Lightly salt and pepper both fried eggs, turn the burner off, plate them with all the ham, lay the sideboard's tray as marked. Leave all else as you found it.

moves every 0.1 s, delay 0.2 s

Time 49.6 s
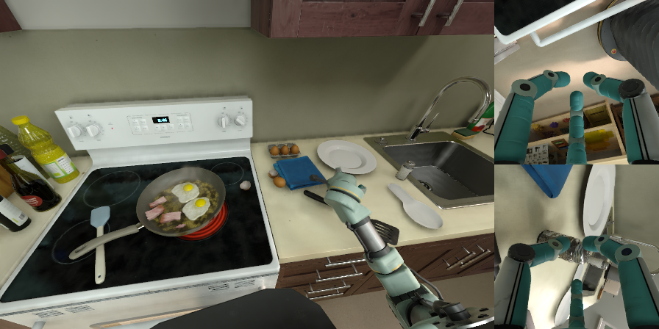C540 R588628377542550576565425514052t500482647i515508647m442533647e595629278 L390591269500600500596500527019t500518647i515491647m485491647e357545208 E485540

R510513505
R508506501
R505503499
hold
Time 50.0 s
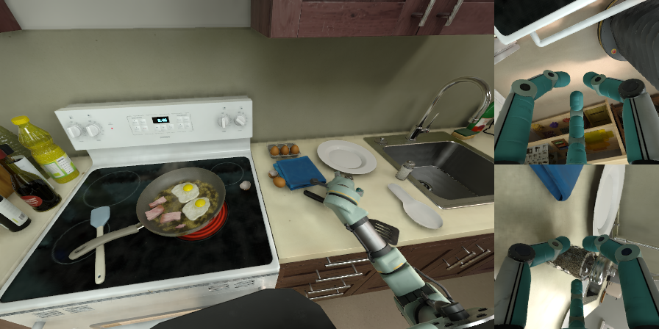C540 R591636381542550576565425514052t500482647i515508647m442533647e598628277 L390591269500600500596500527019t500518647i515491647m485491647e357545208 E485540

R502499498
hold
R501498499
hold
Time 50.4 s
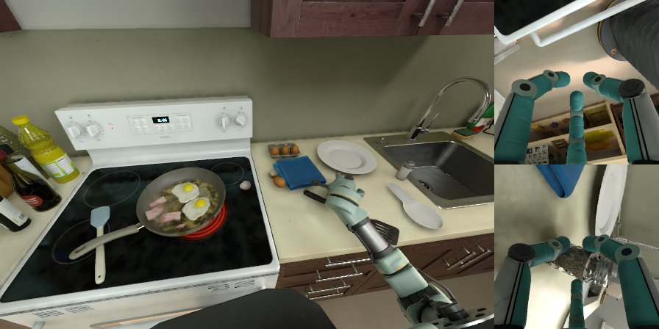C540 R592637381542550576565425514052t500482647i515508647m442533647e599627277 L390591269500600500596500527019t500518647i515491647m485491647e357545208 E485540

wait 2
Rm509495500
Rm518489501
Rm518489501
Rm517490500
Rm515491499
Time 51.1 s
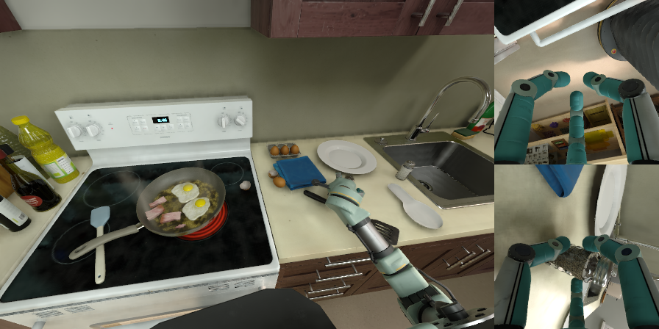C540 R592636381542550576565425514046t500482647i515508647m450529647e599627277 L390591269500600500596500527019t500518647i515491647m485491647e357545208 E485540

Rm514492499
Rt500501500i500501499m515492498
Ri499502499m516491497
Rt500503499i497503498m516490496
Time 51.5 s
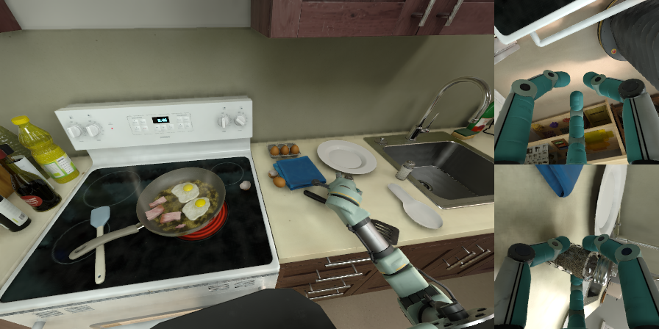C540 R592636381542550576565425514035t500482647i516508647m465520648e599627277 L390591269500600500596500527019t500518647i515491647m485491647e357545208 E485540

Rt500505498i495505498
Rt500506498i493506499
Rt500506497i491507499
hold
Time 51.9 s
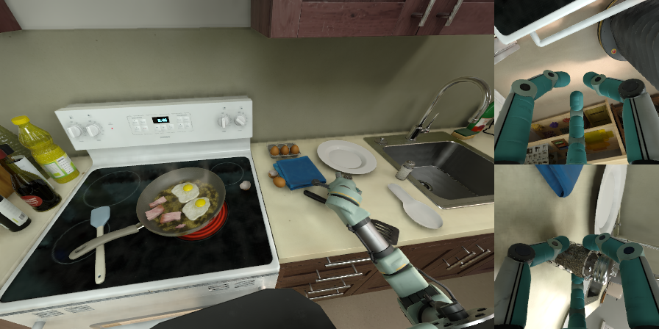C540 R592636381542550576565425514034t500482647i517508646m467521648e599627277 L390591269500600500596500527019t500518647i515491647m485491647e357545208 E485540

hold
hold
hold
hold
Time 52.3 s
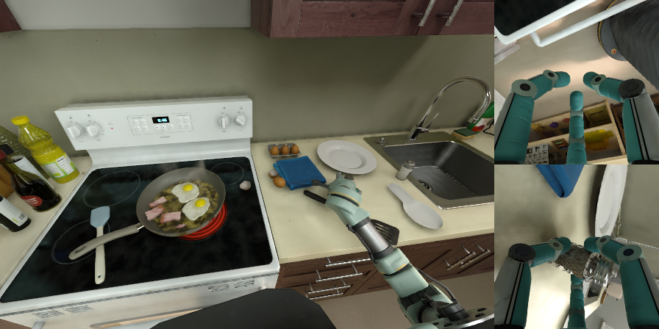C540 R592637381542550576565425514034t500484646i515511647m465521649e599627277 L390591269500600500596500527019t500518647i515491647m485491647e357545208 E485540

R501498499
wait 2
R500494499
R500489499
R499479499
R497471498
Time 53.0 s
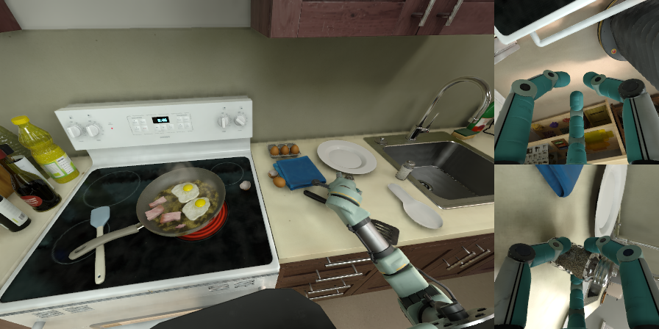C540 R592636381542550576565425514034t500483646i514511647m465520649e599627277 L390591269500600500596500527019t500518647i515491647m485491647e357545208 E485540

R489460497e488500518
R479453495e478502525
R466448493501499499500e465505531
R455448491501498497500e454507533
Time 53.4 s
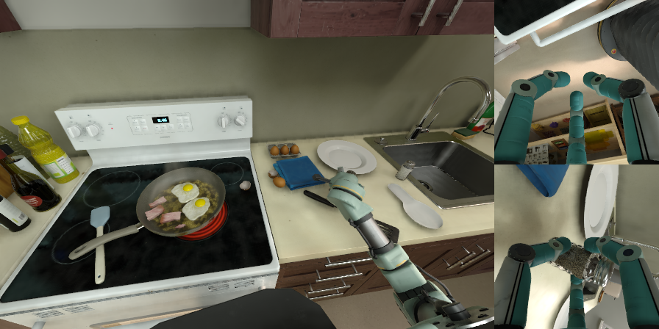C540 R591628381542550576565425514034t500483646i514511647m465520649e597627280 L390591269500600500596500527019t500518647i515491647m485491647e357545208 E485540

R445456490503494492500e457506527
R438465489506489487500e468503519
R432478489509483481500e490500508
R429487488511478477500e506496503
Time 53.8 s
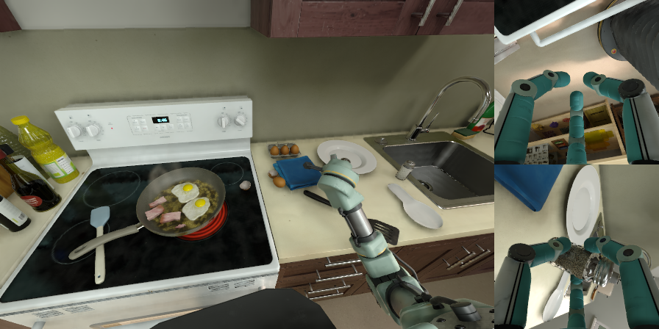C540 R577612378541548577562423515034t500483646i514511647m465520649e585629289 L390591269500600500596500527019t500518647i515491647m485491647e357544208 E485540

R426494488512475473500e516491504
R426497488513474472500e517487508
R425499489513473471500e513485514
R425499490513473471500e509483519
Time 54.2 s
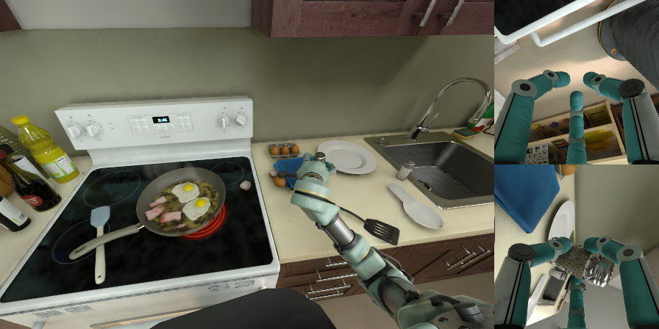C540 R554605375532529590538409516034t500483646i514511647m465520649e584628292 L390591269500600500596500527019t500518647i515491647m485491647e357545208 E485540

R425499490513472471500e504482523
R426497490513472471500e500480527
R426497490513472471500e496478530
R427497490513473471500e492475533
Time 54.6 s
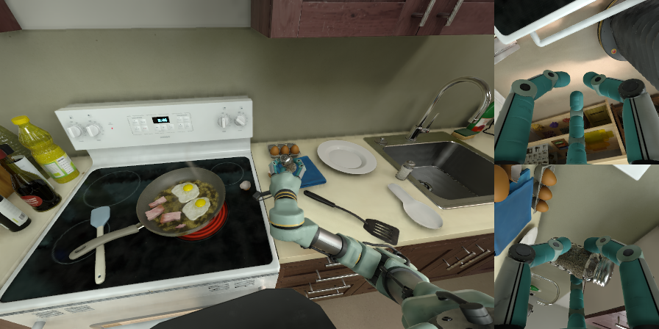C540 R527605372509508599501400508034t500483646i514511647m465520649e586624297 L390591269500600500596500527019t500518647i515491647m485491647e357545208 E485540

R426497491513473471500e488472535
R426496492513473471500e485469537
R426495492513473471500e481466539
R426495492513473470500e478462540
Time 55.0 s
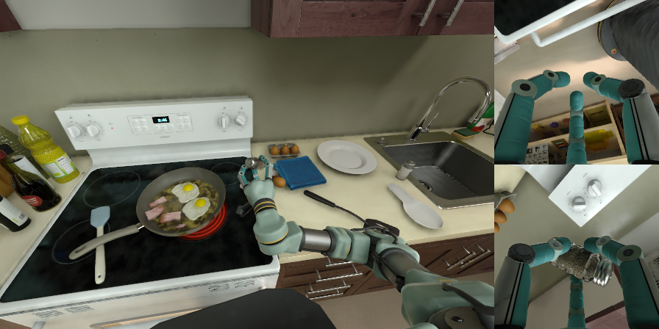C540 R501604368478495597469406488034t500483646i514511647m465520649e584616307 L390591269500600500596500527019t500518647i515491647m485491647e357545208 E485540

R428495492514474469500e474458540
R432496493515475468500e472454539
R443498495520479465500e473453535
R456501496526484461500e474453531
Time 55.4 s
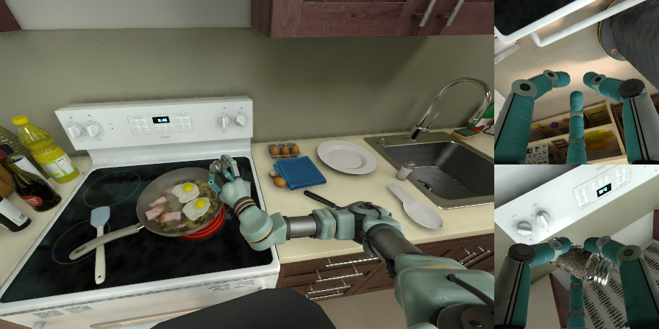C540 R475603365447493585447425461034t500483646i514511647m465520649e577605319 L390591269500600500596500527019t500518647i515491647m485491647e357545208 E485540

R474505497535491456500e478456525
R488508498542496453500e480460520
R497511499547499451500e481464516
R500511500548500451500e480466514
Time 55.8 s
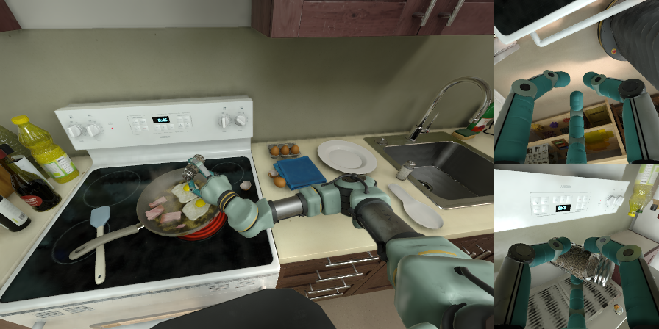C540 R458604363430499571433467434034t500484646i515511647m465520649e568590330 L391591269500600500596500527019t500518647i515491647m485491647e357545208 E485540

R502511500545500454500e479468512
R501510499540500459500e479474509
R502507500531500469500e483481506
R500497501521500479500e487482505
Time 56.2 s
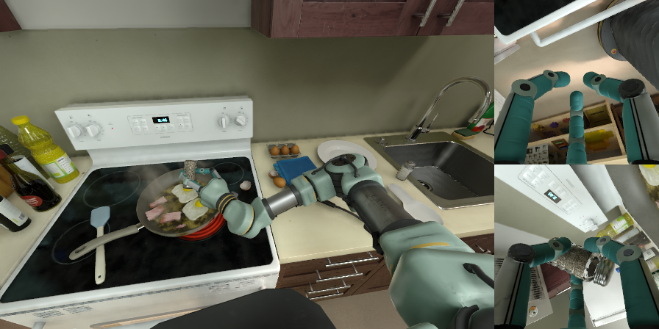C540 R457608363429500570437543435034t500484646i515511647m465521649e562579335 L391591269500600500596500527019t500518647i515491647m485491647e357545208 E485540

R495456512512500489500e492459507
R489425518e494438508
R496463508e498472504
R505525491e497521497
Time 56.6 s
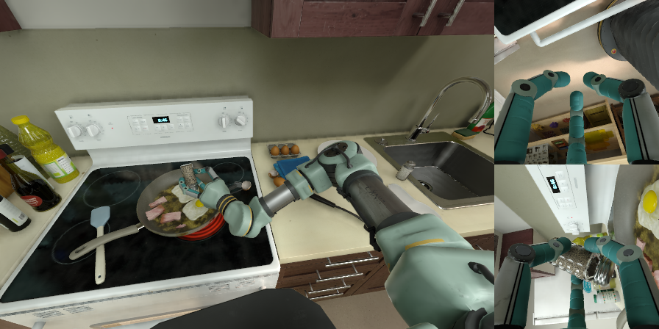C540 R457608364429501570455576453034t500484646i515511647m465521649e558571337 L391591268500600500596500527019t500518647i515491647m485491647e357545208 E485540

R505520493e499515499
R497470507e500477502
R499478504e500485502
R506528490e498523497
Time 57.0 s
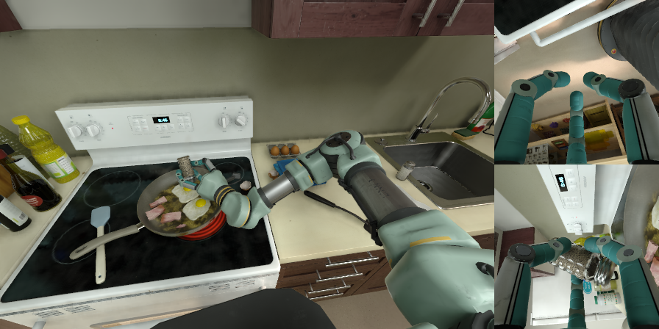C540 R456604365429501570456577454034t500484646i515511647m465521649e557568337 L391591269500600500596500527019t500518647i515491647m485491647e357545208 E485540

R504519492e500515499
R497470506e499477502
R499479504e499487502 Le500498503
R507536489e499529496
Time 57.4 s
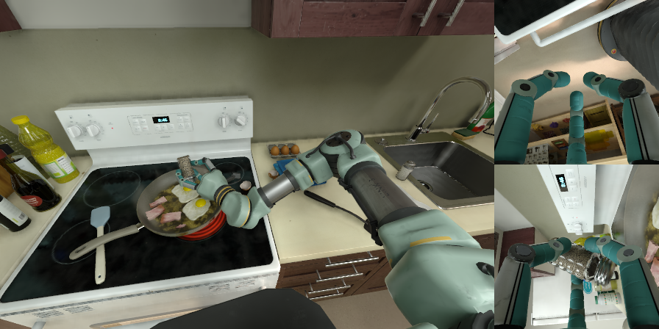C540 R456604365429501570456577454034t500484646i515511647m465521649e557568337 L391591269500600500596500527019t500518647i515491647m485491647e357545208 E485540

R512563481
R508544488
R497514504
R486501518
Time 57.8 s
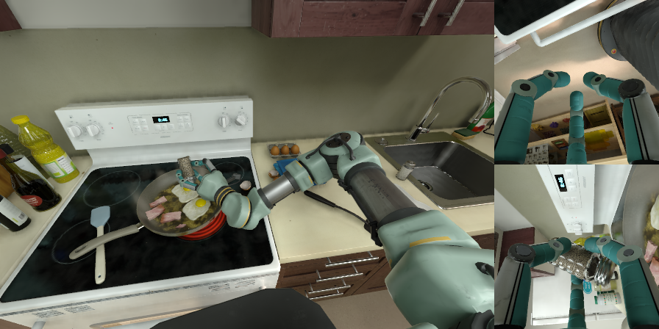C540 R456607364429501570456577454034t500484646i515511647m465521649e557570337 L391590269500600500596500527019t500518647i515491647m485491647e358544208 E485540

R474498534e472491502
R466498544e463489502
R467498545
R472491539
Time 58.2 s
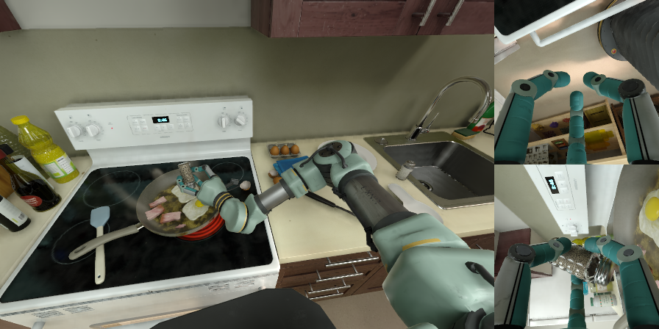C540 R453610368429500570455577455034t500484646i515511647m465521649e553573337 L391590269500600500596500527019t500518647i515491647m485491647e357545208 E485540

R477453534e478465503
R482423529e486441504
R494463510e493474502
R506524491e498519497
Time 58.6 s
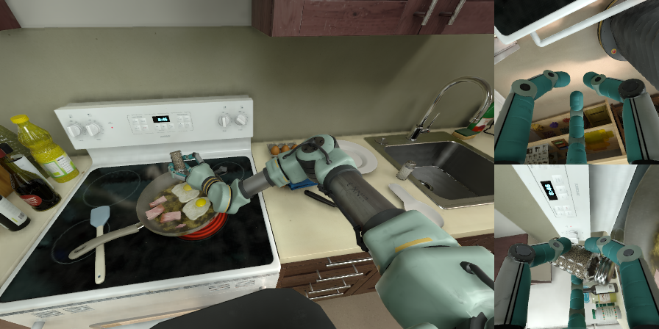C540 R442607382429500570455577454034t500484646i515511647m465521649e543568337 L391590268500600500596500527019t500518647i515491647m485491647e358544208 E485540

R505519493e499515499
R498471507e497480500 Le500498502
R499479505e498488501
R506529490e498524498
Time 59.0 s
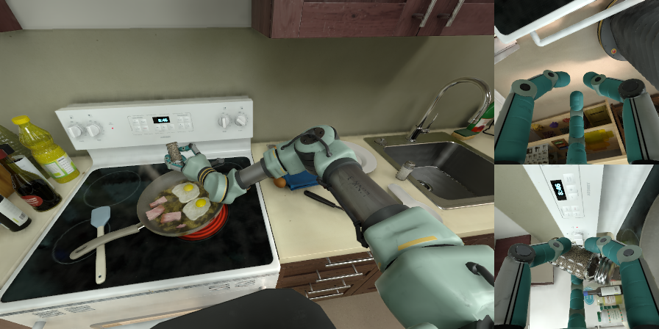C540 R441604384429501570456577454034t500484646i515511647m465521649e542565337 L391591269500600500596500527019t500518647i515491647m485491647e358545208 E485540

R504519492e500515499
R497469506e498480500 Le500499502
R499476505e497488501
R508536488e498528497
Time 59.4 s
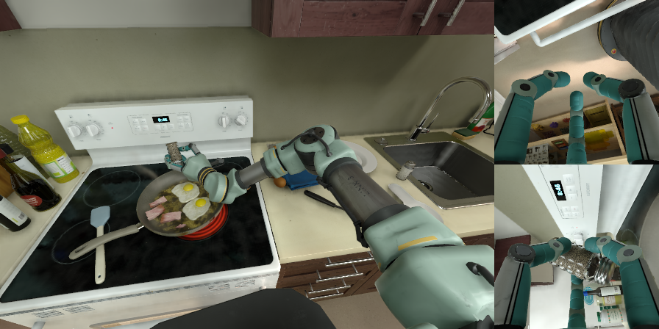C540 R441604384429501570456577454034t500484646i515511647m465521649e542564337 L391590268500600500596500527019t500518647i515491647m485491647e358544208 E485540

R512566480e500551495
R509544487499500501500e501538495
R504510495493500508500e504518497
R502497498484500516500e507512498
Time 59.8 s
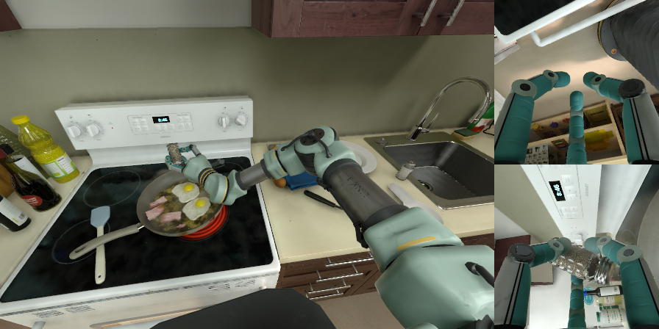C540 R442607383429501570456577454034t500484646i515511647m465521649e542567337 L391590268500600500596500527019t500518647i515491647m485491647e358544208 E485540

R501492498472500527500
R501488498463500536500e514520497
R502486499458500542500e515523496
R502485499456500545500e515527494
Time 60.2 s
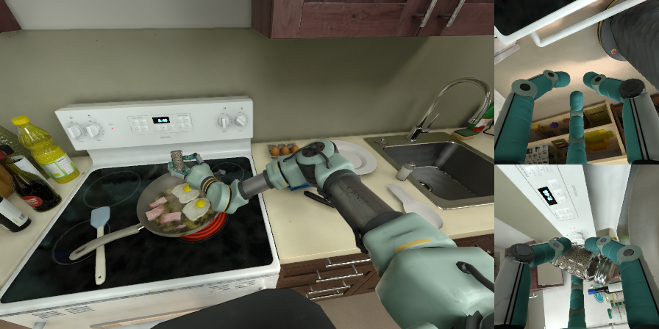C540 R442610382429500570445562444034t500484646i515511647m465521649e545573336 L391591268500600500596500527019t500518647i515491647m485491647e357545207 E485540

R502485499455500546500e513530492
R501485499456500545500e511530491
R501486499463500538500
R502489499471500530500
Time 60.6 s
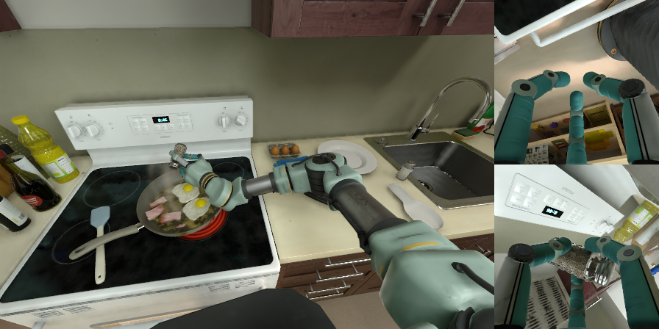C540 R442605382429501570430496429034t500484646i515511647m465521649e550581334 L391591268500600500596500527019t500518647i515491647m485491647e357544208 E485540

R502493499483500518500
hold
hold
hold
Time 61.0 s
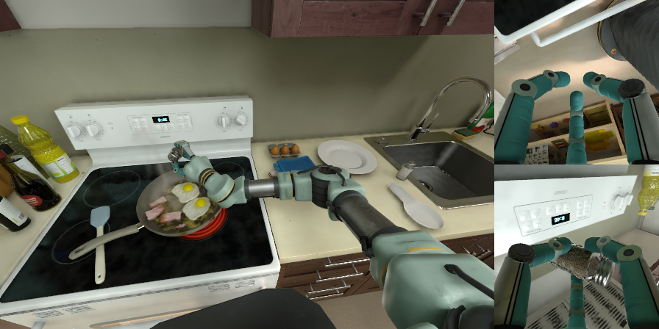C540 R442602382429500570440448439034t500484646i515511647m465521649e553589332 L391590268500600500596500527019t500518647i515491647m485491647e357544208 E485540

R501498499500500500500
hold
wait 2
R506498496497500501500
R513499493494500502500
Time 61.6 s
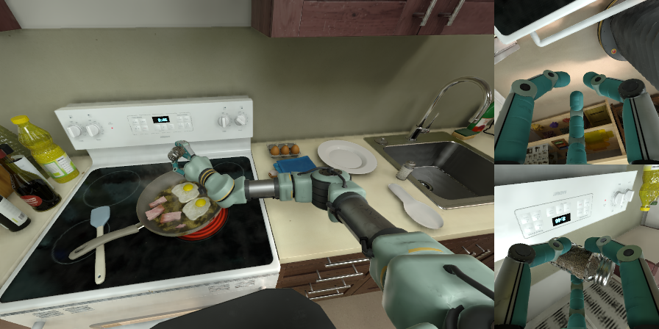C540 R442602382429500570442443441034t500484646i515511647m465521649e553589332 L391590268500600500596500527019t500518647i515491647m485491647e357544208 E485540

R525499488488500504500
R537500483482501506500e535495499
R548499477476501507500
R555500473472501508500
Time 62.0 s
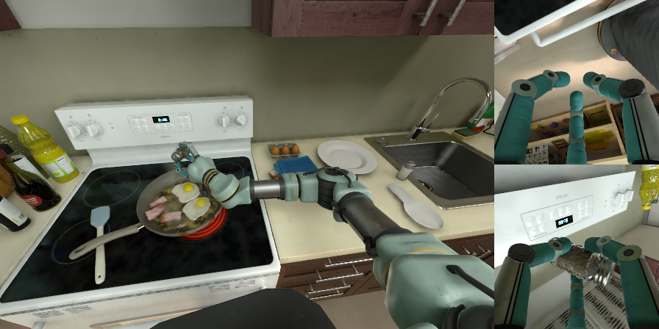C540 R445602381429503570443439445034t500484646i515511647m465521649e557589331 L391590268500600500596500527019t500518647i515491647m485491647e358544208 E485540

R559500471469501509500
R560501470468501510500e560484487
R560501470468501510500e561480484
R560501470468501510500
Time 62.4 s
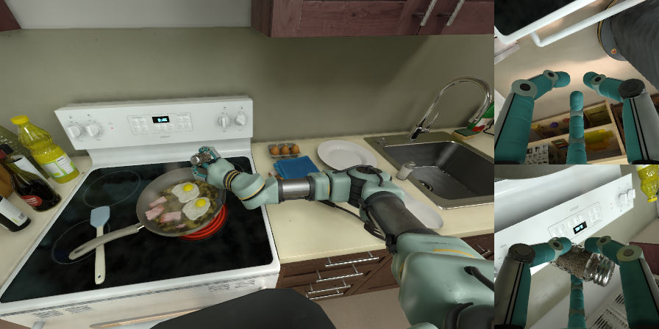C540 R464603372429520567450418471034t500484646i515511647m465521649e574586330 L391590268500600500596500527019t500518647i515491647m485491647e357544208 E485540

R560501470468501510500
R561501471468501510500
R561500471468501510500
R561501471468501509500
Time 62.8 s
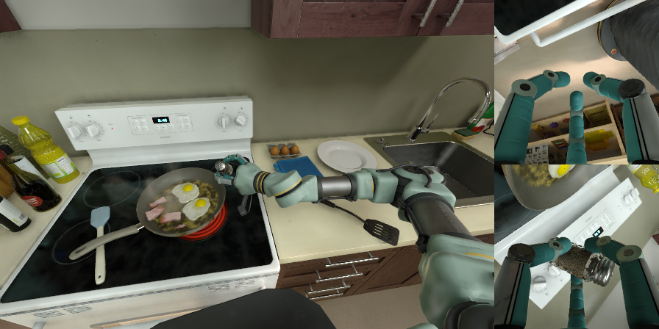C540 R484605362426536558459409504034t500484646i515511647m465520649e595580324 L390591269500600500596500527019t500518647i515491647m485491647e357545208 E485540

R561502471468501509500
R560503471469501509500
R557507473473501509500
R553512475477501508500
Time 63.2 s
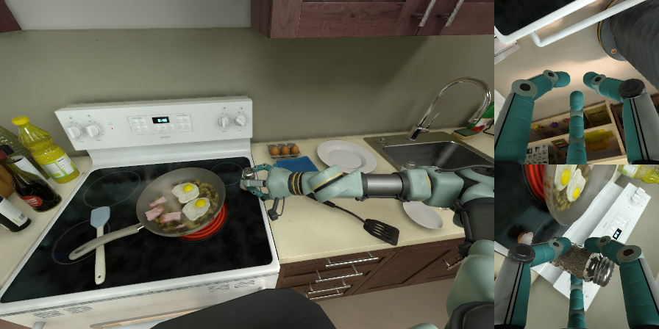C540 R504606352423547543469413538034t500484646i515511647m465520649e615570312 L390591269500600500596500527019t500518647i515491647m485491647e357545208 E485540

R546518479484501506500
R539523482
R533527484495500502500
R528529485
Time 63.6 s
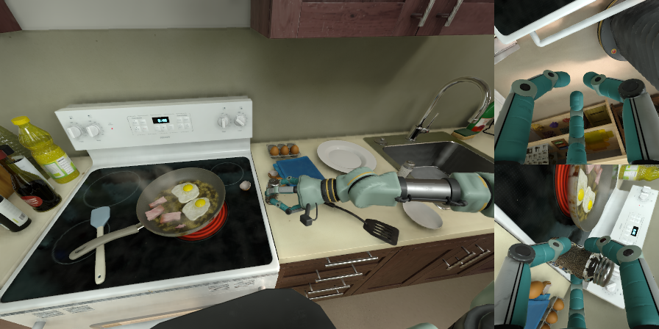C540 R521611344419550532476423560034t500484646i515511647m465520649e628561297 L390591269500600500596500527019t500518647i515491647m485491647e357545208 E485540

R523529488
R520528489
R517529490
R513529492
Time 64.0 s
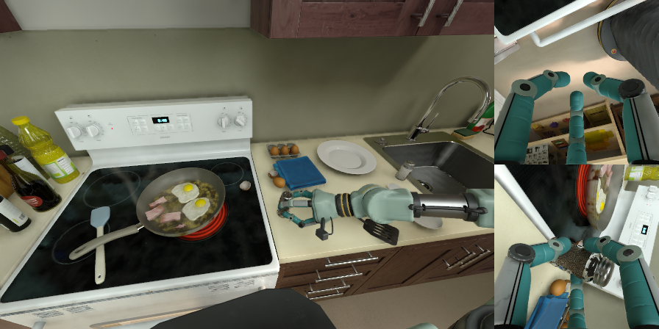C540 R530621339419550530477425562034t500484646i514511647m465520649e632561290 L390591269500600500596500527019t500518647i515491647m485491647e357544208 E485540

R509529495
R506526497
R504522498500500500500
R502515498
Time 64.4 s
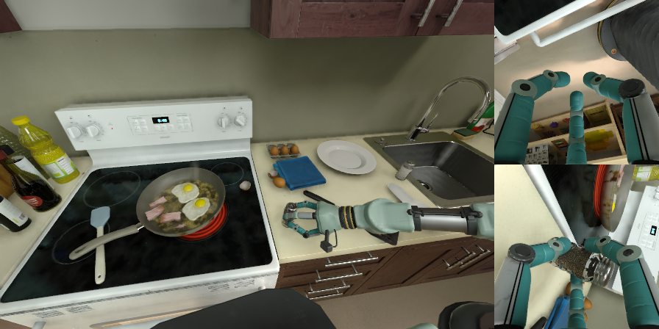C540 R534631337419550530477425562034t500484646i514511647m465520649e633565287 L390591269500600500596500527019t500518647i515491647m485491647e357544208 E485540

R500508498
R500503499
hold
hold
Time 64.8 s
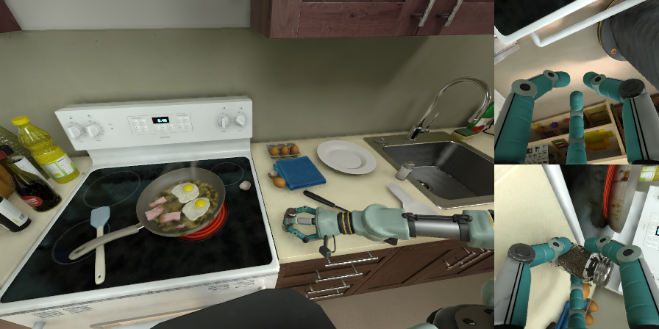C540 R534636337419550530477425562034t500484646i514511647m465520649e633570286 L390591269500600500596500527019t500518647i515491647m485491647e357544208 E485540

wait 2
Rt500499501i501497500m499501500
Rt500498502i501495499m481511500
Rt500498502i501493499
Ri500496499m481511498
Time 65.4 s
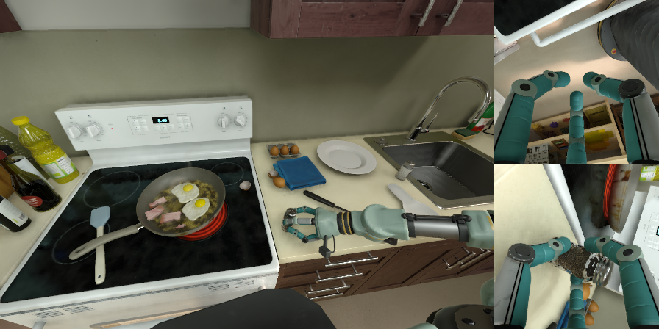C540 R534637337419550530477425562036t500483646i515510647m463521649e633570286 L390591269500600500596500527019t500518647i515491647m485491647e357544208 E485540

Rt500501499i499501500m487508498
Rm494504499
Ri499503501m498501499
Rm501499499
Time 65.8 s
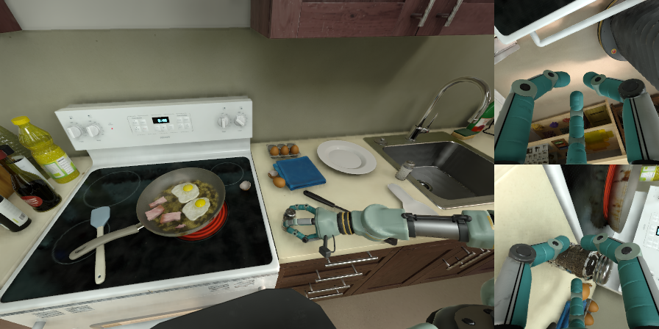C540 R534636337419550530477425562052t500482647i515506646m442534648e633570286 L390591269500600500596500527019t500518647i515491647m485491647e357544208 E485540

hold
Ri500501500
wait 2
R500498497
R501496495
R503491493
R506484491
R511474490
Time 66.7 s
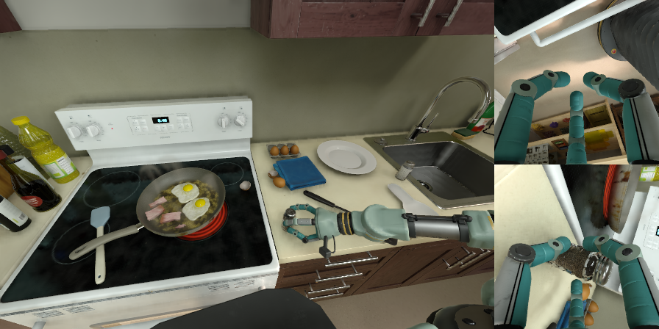C540 R534636337419550530477425562052t500483647i515509647m442533647e633570286 L390591269500600500596500527019t500518647i515491647m485491647e357544208 E485540

R515466489
R517456490
R516449492
R511446500502502499500
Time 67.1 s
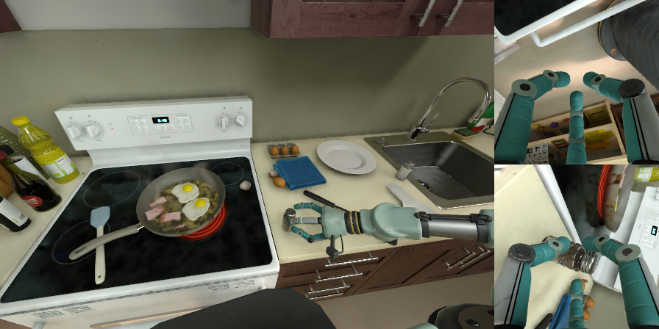C540 R537631334419550530477425562052t500483647i515509647m442533647e636564282 L390591269500600500596500527019t500518647i515491647m485491647e357544208 E485540

R504450508504503498500
R496462516506505497500
R490476521507506497500
R488485524508507497500
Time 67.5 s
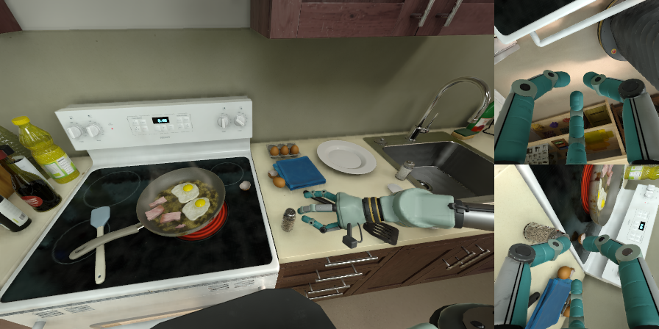C540 R542613334420551533477424561052t500483647i515509647m442533647e639555274 L390591269500600500596500527019t500518647i515491647m485491647e357544208 E485540

R487489524508507497500
R485490528509508496500
R482491534510510495500
R478491540512512494500
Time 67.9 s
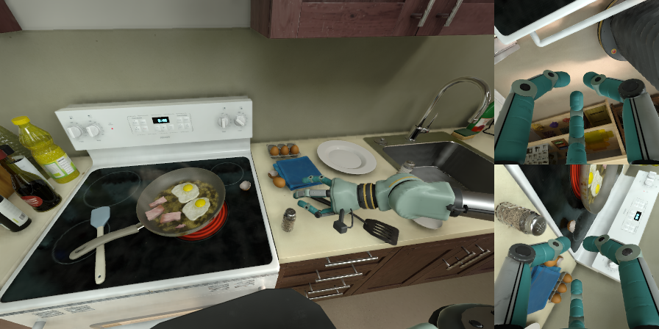C540 R538606341425551542478420556052t500483647i515509647m442533647e638556277 L390591269500600500596500527019t500518647i515491647m485491647e357544208 E485540

R475491548515514493500
R470490556517516492500e464540554
R467489562519518491500
R465489565520519491500
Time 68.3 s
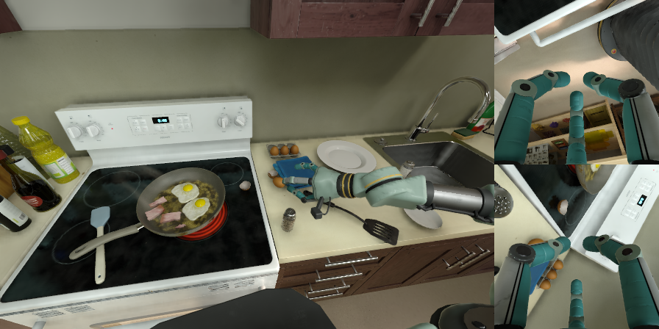C540 R532604354434549557478415548052t500483647i515509647m442533647e632566289 L390591269500600500596500527019t500518647i515491647m485491647e357544208 E485540

R465490564520519490500
R465490564519518490500
R465490564519518490500e426533547
R464491564519518490500e424529541
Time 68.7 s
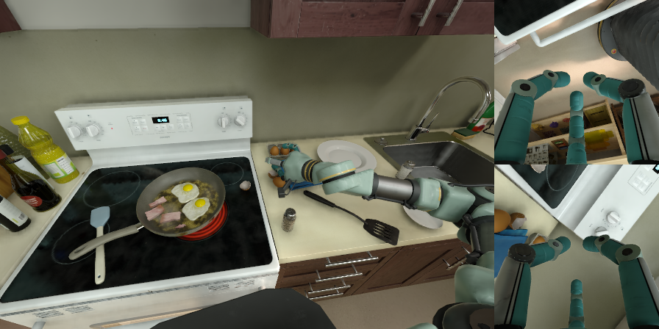C540 R521601376452540578477408533052t500483647i515509647m442533647e616580307 L390591269500600500596500527019t500518647i515491647m485491647e357544208 E485540

R464493562518517490500e424523535
R465495558516515491500e426517529
R466497551513512493500e433510523
R467500544509508495500e441503519
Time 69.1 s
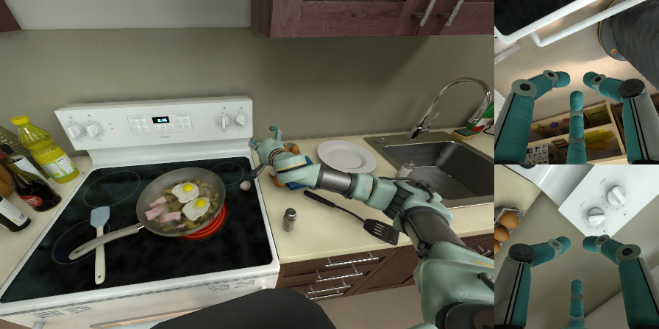C540 R510597398473525593472406518052t500483647i515509647m442533647e592590321 L390591269500600500596500527019t500518647i515491647m485491647e357544208 E485540

R470502536
R474503529
R480503521
R486502513
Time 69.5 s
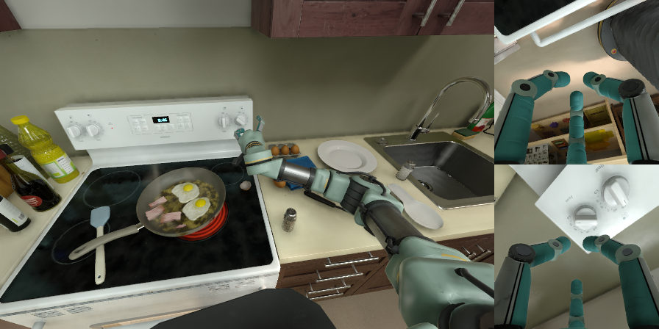C540 R499596415485515598468406509052t500483647i515509647m442533647e572592328 L391591268500600500596500527019t500518647i515491647m485491647e357544207 E485540

R492501507500500500500
hold
hold
hold
